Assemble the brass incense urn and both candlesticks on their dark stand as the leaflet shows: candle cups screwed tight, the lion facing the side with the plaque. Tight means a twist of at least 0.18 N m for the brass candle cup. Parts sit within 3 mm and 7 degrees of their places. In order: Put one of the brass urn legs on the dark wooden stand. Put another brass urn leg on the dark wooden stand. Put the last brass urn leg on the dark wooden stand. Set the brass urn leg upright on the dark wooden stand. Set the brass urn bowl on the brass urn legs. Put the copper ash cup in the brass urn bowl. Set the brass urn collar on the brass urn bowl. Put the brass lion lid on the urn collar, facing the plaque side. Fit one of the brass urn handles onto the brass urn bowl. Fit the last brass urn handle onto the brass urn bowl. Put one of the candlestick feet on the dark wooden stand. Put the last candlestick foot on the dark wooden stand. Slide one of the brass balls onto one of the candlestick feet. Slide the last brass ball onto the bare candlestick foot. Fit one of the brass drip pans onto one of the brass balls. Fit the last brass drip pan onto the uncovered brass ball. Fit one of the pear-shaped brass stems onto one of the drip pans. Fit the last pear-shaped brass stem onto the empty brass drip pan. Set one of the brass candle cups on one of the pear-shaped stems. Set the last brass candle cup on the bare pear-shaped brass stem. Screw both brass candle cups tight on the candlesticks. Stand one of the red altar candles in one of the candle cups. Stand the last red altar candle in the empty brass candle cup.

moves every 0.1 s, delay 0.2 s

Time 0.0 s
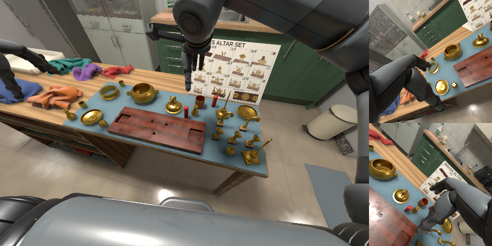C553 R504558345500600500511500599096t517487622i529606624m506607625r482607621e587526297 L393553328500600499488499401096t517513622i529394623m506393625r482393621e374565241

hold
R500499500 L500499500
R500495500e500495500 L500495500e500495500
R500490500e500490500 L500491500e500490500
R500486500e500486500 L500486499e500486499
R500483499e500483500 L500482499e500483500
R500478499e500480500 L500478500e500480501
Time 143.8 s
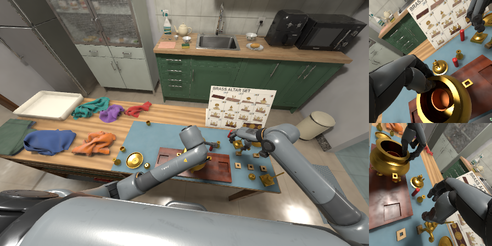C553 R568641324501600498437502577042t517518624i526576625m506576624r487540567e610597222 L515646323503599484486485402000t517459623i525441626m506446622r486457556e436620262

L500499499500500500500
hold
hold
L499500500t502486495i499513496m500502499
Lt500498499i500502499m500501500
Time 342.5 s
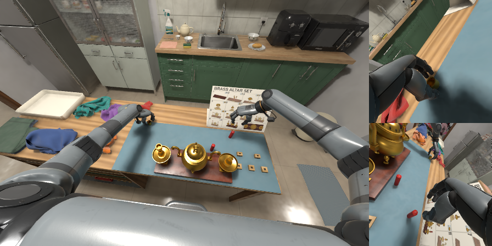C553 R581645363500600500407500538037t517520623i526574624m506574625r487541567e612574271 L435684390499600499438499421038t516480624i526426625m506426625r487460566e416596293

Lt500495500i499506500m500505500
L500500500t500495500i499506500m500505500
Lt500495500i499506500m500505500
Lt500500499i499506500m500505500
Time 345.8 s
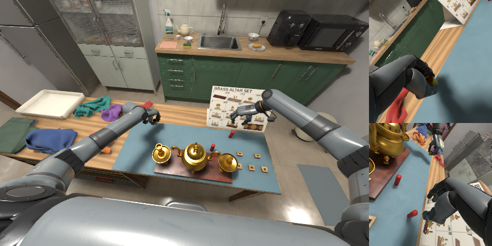C553 R581645363500600500407500538037t517520623i526574624m506574625r487541567e612574272 L458663374499600500438499422023t516474624i525435625m506434624r486457556e402598280

L546469469
L547469469
L547469469
L546469469
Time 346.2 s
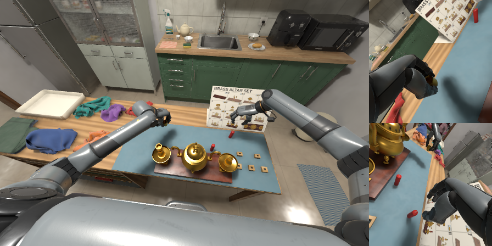C553 R581645363500600500407500538037t517520623i526574624m506574625r487541567e612574272 L478649360500600500438500421023t516474624i525435625m506434624r486457556e403601275

L546469469
L546469469
L546469469
L546469468
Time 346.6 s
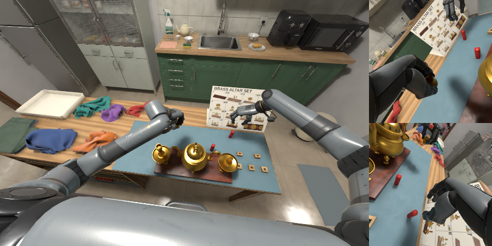C553 R581645363500600500407500538037t517520623i526574624m506574625r487541567e612574271 L496637348500600500438500421023t516474624i525435625m506434624r486457556e410605277

L547470468499501499500
L548473468
L549479467
L550486466
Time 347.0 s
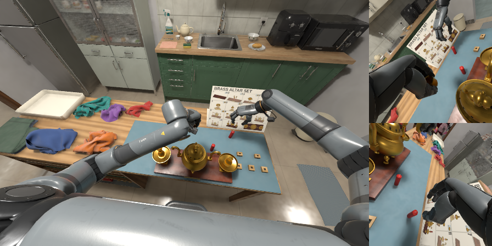C553 R581645363500600500407500538037t517520623i526574624m506574625r487541567e612574271 L516624334501600499438500422023t516474624i525435625m506434624r486457556e423608283

L550497465
L550509466
L547519468500500499500e531501501
L543525471e524496506
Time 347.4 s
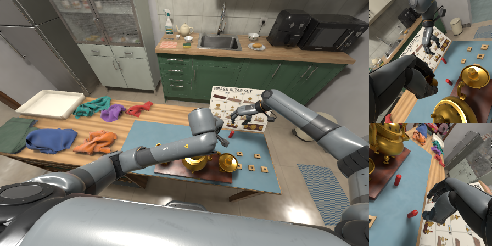C553 R581645363500600500407500538037t517520623i526574624m506574625r487541567e612574271 L541623318501600499438500422023t516474624i525435625m506434624r486457556e441610286

L535528476e520498503
L527526481
L518518487
L509510493
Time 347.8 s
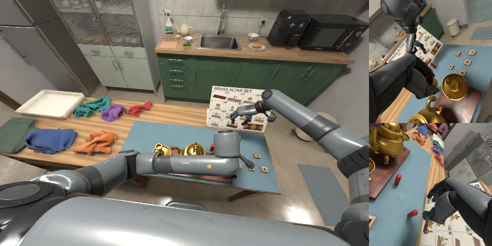C553 R581645363500600500407500538037t517520623i526574624m506574625r487541567e612574271 L555634307501600499438500422023t516474624i525435625m506434624r486457556e451610286

L503505497
hold
hold
hold
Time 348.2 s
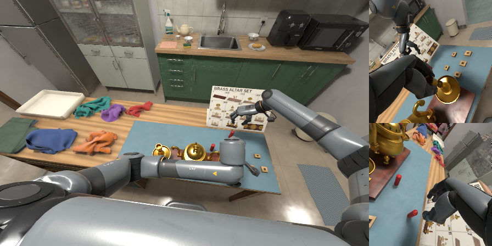C553 R581645363500600500407500538037t517520623i526574624m506574625r487541567e612574271 L557636306502600499438500422023t516474624i525435625m506434624r486457556e452610285

L500499500
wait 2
L501500499
L502501498
L503502498500500499500
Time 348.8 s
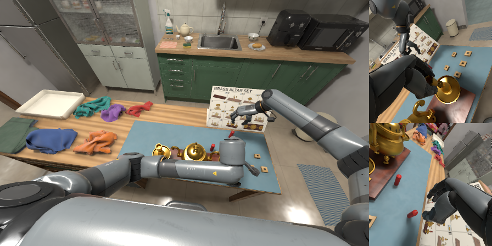C553 R581645363500600500407500538037t517520623i526574624m506574625r487541567e612574271 L557637306502600499438500422023t516474624i525435625m506434624r486457556e452610285

L503503497
L504503497
L503503498
L501503500
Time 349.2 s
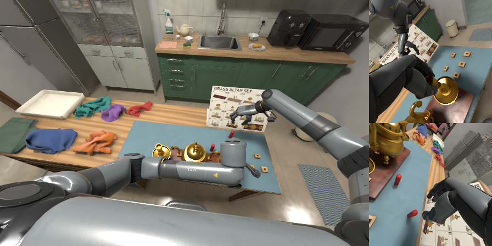C553 R581645363500600500407500538037t517520623i526574624m506574625r487541567e612574271 L558638305503600499438501422023t516474624i525435625m506434624r486457556e453611285

L500503501
L500503502
L499503501
L499502500
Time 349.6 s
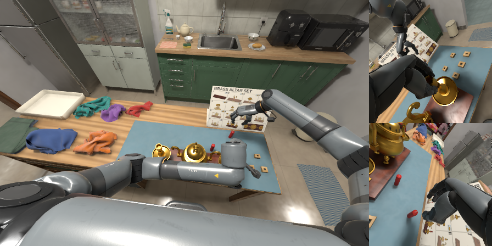C553 R581645363500600500407500538037t517520623i526574624m506574625r487541567e612574271 L559639306503600499438501422023t516474624i525435625m506434624r486457556e453611285

L500502500
L500503499
L500502499
hold
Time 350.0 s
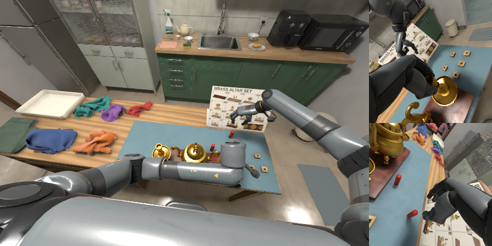C553 R581645363500600500407500538037t517520623i526574624m506574625r487541567e612574271 L559641306503600499438501422023t516474624i525435625m506434624r486457556e453611284

hold
Rt500496500i500503500m500503500 L500500500t501491498i500506498m500504499
Lt500497500i500502500m500501500
Lt500501500i500499500m500499500
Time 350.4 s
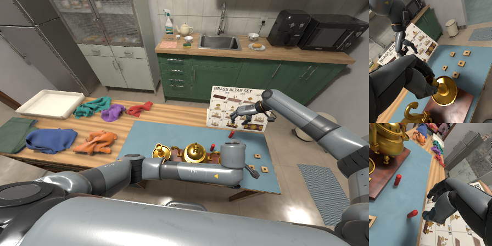C553 R581645363500600500407500538040t517519623i526575624m506575625r487541567e612574271 L559641306503600499438501422023t516474624i525435625m506434624r486457556e453611284

L500498499t500501500i500499500m500499500
L500495499t500502500i500498500m500498500
L499488500t500502500i500498500m500498500
L497477501500502500500t500505500i501493500m500494500r500501502
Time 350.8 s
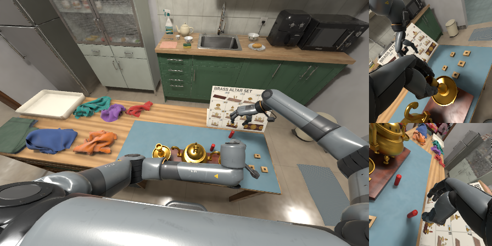C553 R581645363500600500407500538044t517517623i526577624m506577625r487541567e612574271 L559640306503600499438501422027t516476624i525433625m506432625r486457556e453611284

L494468504500504500500t500507500i501490500m500492500r500501505
L486466512500508500500i501493500r500503506e489490516
R498500500500499500500 L475469521500512501500r500502506e475484524
R492498500500494500500 L463480530500515501500t501501500r500501505e460484521
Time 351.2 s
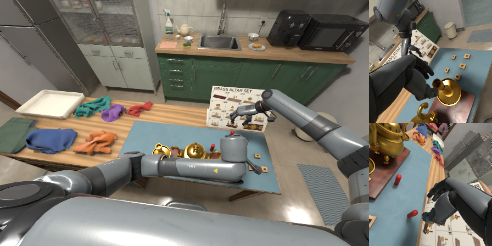C553 R581645363500600500407500538044t517517623i526577624m506577625r487541567e612574272 L554626309503600499431501428043t516482624i526423625m506424625r487460562e451609289

R484496500500489500500 L455491535500517500500r500500504e451486512
R472493499500481499500 L449499533500517500500e446487504
R462491498500473499500 L446502528500517500500
R456489497500468500500 L443504522500517500500i500500499
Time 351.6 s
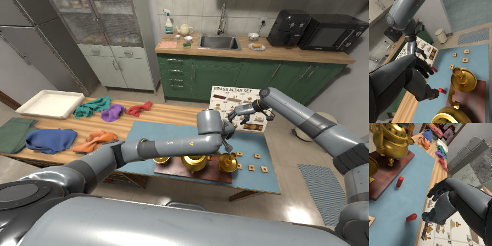C553 R574644362500600500402500521044t517517623i526577624m506577625r487541567e609574275 L537623322502600499417501445044t517483624i526423625m506423625r487460566e431602294

R454489496499467500500 L441505517500516501500
R454487494499467500500 L440505511500516501500
R456486491500466500500e472493526 L439505505499517500500
R459484486500466500500 L440505497499517500500
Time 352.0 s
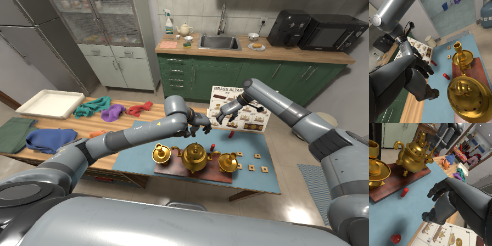C553 R555639361500600500404500472044t517517623i526577624m506577625r487541567e598574287 L512625329501600499405501467043t517483624i526423624m506423625r487460566e407594289

R462482480500467500500 L441505490500516501500
R469480473500467500500 L442505484500516501500
R478479467499467500500 L446506481500516501500
R489479462499466500500e504491501 L454509481500514501500
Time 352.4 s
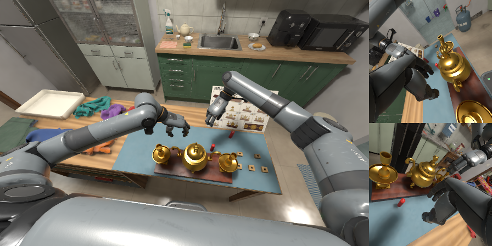C553 R537630350500600501435501424044t517517623i526577624m506577625r487541567e590572294 L483627325501600500400501495044t517483624i526423624m506423625r487460566e388581277

R500480460500466500500e513484498 L464511484499511501500
R512482460500467499500e519472497 L476511490499507501500
R519484460499467499500e521465495 L487509495499504501500
R525486461498467500500e522459492 L495505498
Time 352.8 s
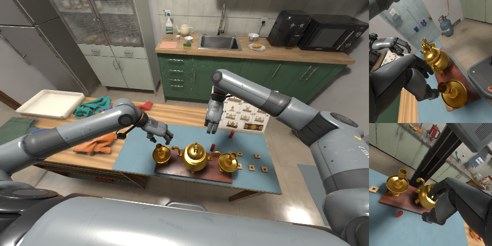C553 R537623336501600502475502403044t517517623i526577624m506577625r487541567e595564293 L470631320501600500400501509044t517483624i526423624m506423625r487460566e380571268

R529489462498467500500e520458490
R531492463499467500500e520464486
R531497465499467500500e518471484
R528508470499467499500e515484485
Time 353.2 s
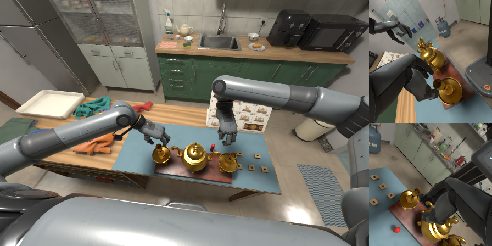C553 R549618319500600501526501403044t517517623i526577624m506577625r487541567e604548288 L468633319501600499401501510044t517483624i526423624m506423625r487460566e379571267

R522518477500468499500e509497490
R513527485500472500500
R506528494500478500500
R502522498500486500500
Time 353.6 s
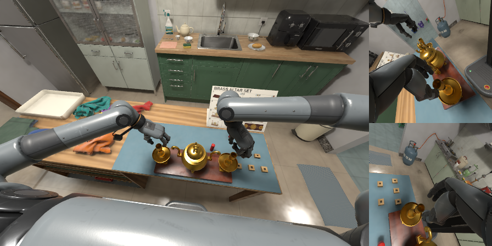C553 R558626309500600501570501429044t517517623i526577624m506577625r487541567e609544284 L468632319500600499401500510044t517483624i526423624m506423625r487460566e379571267

R500514499500493500500
hold
R500502499
hold
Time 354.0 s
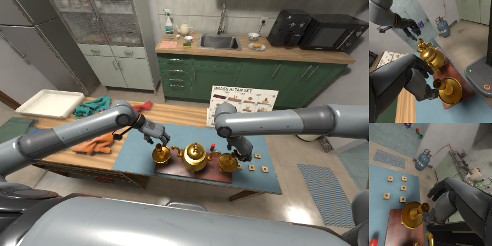C553 R558631308500600501577501436044t517517623i526577624m506577625r487541567e608548284 L468632319500600499401500510044t517483624i526423624m506423625r487460566e379571267

hold
hold
R500504500 L500502499
R500508500 L500505499
R500513500 L500510498
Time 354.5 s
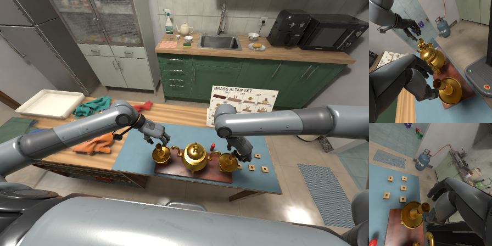C553 R558632308500600501577501436044t517517623i526577624m506577625r487541567e608548285 L468632319500600499401500510044t517483624i526423624m506423625r487460566e379571267

R501517500 L500513498
R501515500 L500514498
R500510500t500503500i500498500m500497500 L500513498500500501500
R500505500500500500500t500505500i500495500m500495500 L500510498
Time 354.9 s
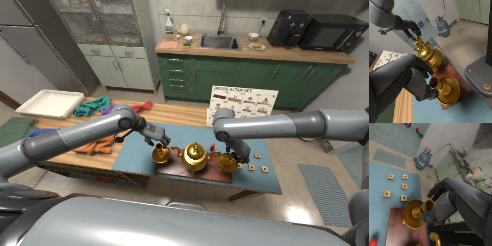C553 R559638308500600501577501436044t517517623i526577624m506577625r487541567e607552285 L468637318500600499401501510044t517483624i526423624m506423625r487460566e380573266

Rm500495500 L500507498t500497500i500502500m500503500
Rt500504500i500495500m500495500 Lt500495500i500504500m500505500
Rt500503500i500496500m500495500 Lt500495500i500504500m500505500
Rt500503500i500496500m500495500 Lt500495500i500504500m500505500
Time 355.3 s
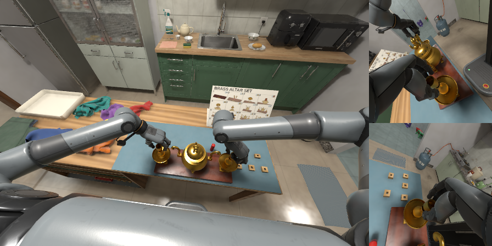C553 R559639308500600501577501436034t517521623i526572624m506571625r487541567e607553286 L468640318499600499401500510039t517481624i526425624m506426625r487460566e380575266

Rt500503500i500496500m500495500 Lt500495500i500504500m500505500
Rt500503500i500496500m500495500 L500500500t500495500i500504500m500505500
Rt500503500i500496500m500499500 Lt500495500i500504501m500505500
Rt500499500i500496500 Lt500500499i500504501m500505500
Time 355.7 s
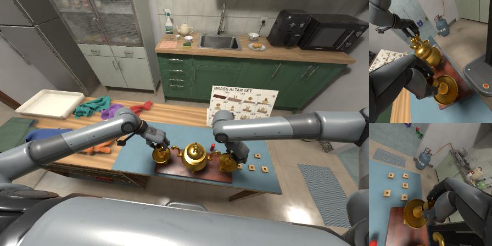C553 R559639308500600501577501436026t517524623i525567624m506566625r487541567e607553285 L468640318499600499401500510028t517476624i526430624m506432625r487460566e380575266

Rt499500500i500501500m500498499 Li500505500m500501500
Rt500505499i500499499m500495498r500500499 Li499507499
Rt501510498i500497499m500494498r500500497 Lt500499500i500502499m500502499
Rt501507499m500496499 Lt500494499i500503499m500504498
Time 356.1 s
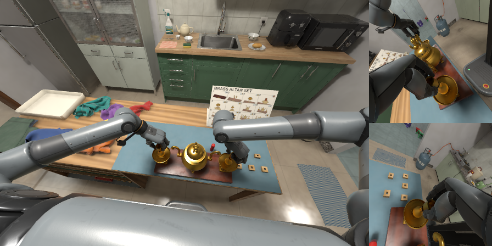C553 R559639308500600501577501436025t517524623i525565624m506566625r487541566e607553285 L468640318499600499401500510026t517477623i525435625m506434625r487460566e380575266

Ri500498500r500500497 Lt501490498i500504499m500506498r500500497
R500500500500504500500t500507499i500497500m500495499r500500497 L500500500500503500500
R500500500500522500500i500497499m500494498r500500497 L499500500500521500500i500505499r500500497
R500500500500541500500t501508498r500500497 L499500500500541500500r500500497
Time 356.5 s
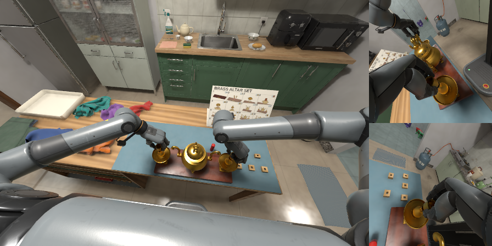C553 R559639308500600501575501434024t517525623i525565625m506566625r487541563e607553285 L468641318499600499401500512024t517475623i525435625m506435625r487460564e380575267

R500500500500549500500r500500497e509499490 L499500501499550500500i500506498r500500497
R500500500500551500500t501509498i500496499 L499500501499551500500t500490498m500506498r500500497
R500500500500552500500t501510498m500493498r500501498 L498499500500551500500t500489498i499507498r500500497
R500500500500552500500t501510498i500495499r500501498e517496478 L498499500500552500500m500506498
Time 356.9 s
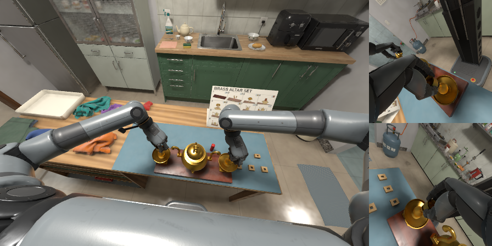C553 R559640308501600501517501401023t517526623i525565624m506566625r487541559e611554281 L468641318500600499431501572023t517475623i525435625m506435625r487460561e389580281

R500500500500551501500 L499499501500552500500r500499498
R500499500501551501500m500493497r500501499 L500499502500551500500e524485535
R500500500501552500500r500501499 L500499501500551500500e521465540
R500500501500552500500 L499499501500551500500r500499499e522457538
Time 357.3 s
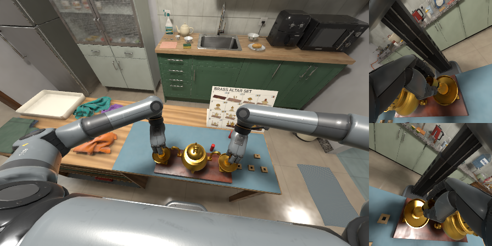C553 R559640307501600500435501424023t517526623i525565624m506566625r487542557e619551270 L467641318501600499512501599023t517474623i525435625m506435625r487459558e400579295

R500500501500551500500 L499499501500550500500e524456533
R501500501501551500500 L499499501500550500500e524461526
R501500500501548500500 L499499501500547500500r500499499e521466519
R501500500501544500500 L499500501500544500500e516472513
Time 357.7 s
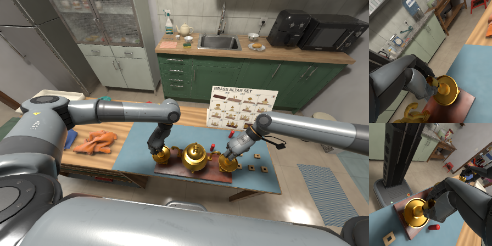C553 R558640308501600499402501482023t517526623i525565624m506566625r486543556e625545255 L467641318500600498572501570023t517475623i525435625m506435625r487458557e410560309

R500500500501532500500 L499500501500531500500e511479508
R499500501501514501500 L500499501500513500500
hold
R500500501501500500500
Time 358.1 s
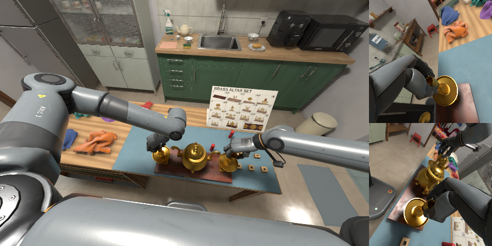C553 R558640308500600499404500528023t517526623i525565624m506566625r486543556e626541247 L467641319500600498595500531023t517475623i525436625m506435625r486457556e415552314

hold
hold
Rm500493498 L500500500i500505499
Rt500505499i500498499m500497499 Lt501494499i500502499m500503499
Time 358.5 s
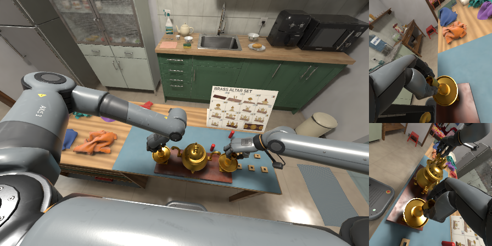C553 R558640308500600500404500528023t517526623i525565624m506566625r486543556e627541246 L467641319500600498595500531023t516475623i525436625m506435625r486457556e415552314

R501500501500497499500t500499500i500501500m500500499 L500500501500498500500t500501500i500500499m500499500
R501500501500482499500m500501500 L499500500500483501500i500499500
R501500501501466500500t500498500i500501500m500501500 L499500500500466501500t500501500i500498500m500498500
R500500502501456500500t500498500i500501500m500502500 L500500500500457500500t500501500i500497501m500498500
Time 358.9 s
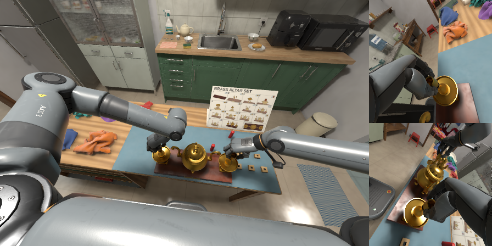C553 R559640308501600500402501518026t517525623i525567625m506567625r486543556e626542248 L467641319500600498591501541027t516478624i525435624m506434625r486457556e415553314

R500499501500450500500t500496500i500502500m500503500e490514536 L500500500500451500500t501502500i500496500m500496500e487501493
R500499500500447500500t500493500i501508500m500509500r500499504 L500499499500448500500t501507500i501491500m500490500r500501504
R500499500500446500500t500495500i501508499r500499505 L501499499499447500500t501504500m500492500r500501505
R499499500500446500500i501506500m500505500r500499505e481514538 L501500499499447500500r500500506
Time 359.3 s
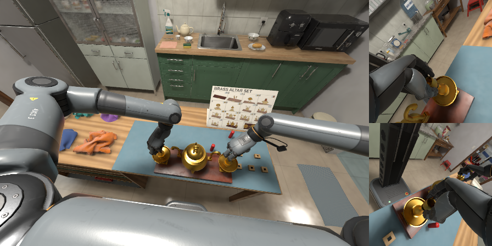C553 R559640308500600501419501442038t517519623i526573625m506574625r487542558e623547261 L467641318499600499534501594038t517482624i526428625m506427625r487458558e409553310

R499499500499446500500i500501500m500501500r500499505 L500500499500447500500r500501506
R500500501500446499500r500499505 L500500500500447500500e469490476
R500500501500446499500r500499504e479507529 L500500499500447499500r500501503
R499499500500446499500 L500499499500447499500
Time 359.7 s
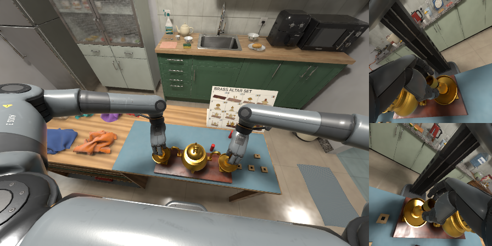C553 R559640308499600501475501403042t517518623i526577625m506576625r487541564e615553275 L467641318499600499466501594042t517482624i526425625m506424625r487459565e398552302

R499499500500446500500e483502520 L500499499500447499500r500500501
R500500500500448500500t500504500i500495500m500494500 L500500499500448500500t500495500i500505500m500506500
R500500500500451499500 L500500499500450500500
R499499500500458499500t500504500i500495500m500494500e493497508 L500500499500458499500t500495500m500506500
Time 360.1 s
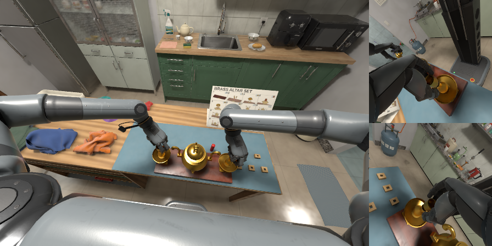C553 R559640309499600500551501414040t517518623i526575625m506575625r487540566e609554284 L467642318499600498409500542040t517481624i526426625m506425625r487459566e387546289

R499499499500475500500t500503500i500495500m500494500 L501499499500477498500t500496500m500506500
R500500500t500503500i500495500m500494500 Lt500496500i500499500m500506500
Rt499503500i500495500m500494500 Lt500496500i500499500m500500499
Rt499503500i500495500m500499499 L500500500500500500500t500496500m500499499
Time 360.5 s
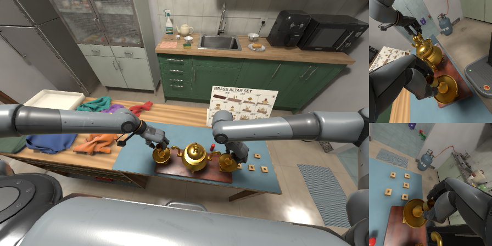C553 R559640309499600500580500440028t517523623i525567625m506567625r487540566e607553286 L468641318500600498400500504028t517475624i526428625m506432626r487459566e382543282

Rt500504500i500495500m500500499 L500500500t500496500
Rt500499500i500497500 Lt500499500i500501500m500502500
Rt500503499i500498499m500495499 Lt500495498i500503499m500504499r500500499
Rt501507498i500496498m500493498r500500498 Lt500492497i500504499m500506498r500500497
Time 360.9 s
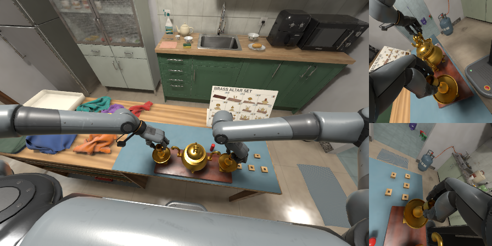C553 R559640309499600500580500440025t517524623i525565625m506567625r487540566e607553286 L467641318500600497400500504026t517473624i526429624m506432625r487459566e382543282

Rt501512498i500494498m500492498r500500497 Lt500496499i500502500m500503499
Lt501495499r500500497
R499499500500506500500t501510498r500500497 L500500500500505500500t501494499m500503499r500500497
R500500499500523500500r500500497 L500500500500523500500t501493498i500502499e509503516
R501500499500539500500m500492497 L501500500500539500500t501492498i500503499m500504499r500500497
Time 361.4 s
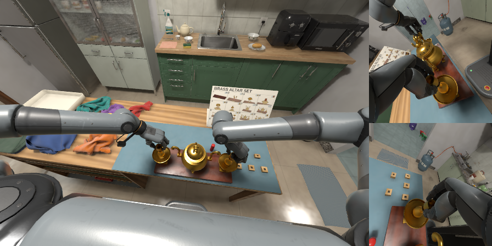C553 R558640309499600500578500438023t517526623i525565624m506566625r487540563e607553286 L467641318500600498400500507025t517472623i526430624m506433624r487459562e383543283

R501500499500547500500r500500497 L502500500500547500500m500505499
R500500499500551500500 L501499499500551500500t500492499i500504500r500499497
R500500499500552500500e515497483 L501499498500553500500t500490498m500505499e528514532
R500500499500552500500t500510498r500501498 L501500499499553500500r500499498
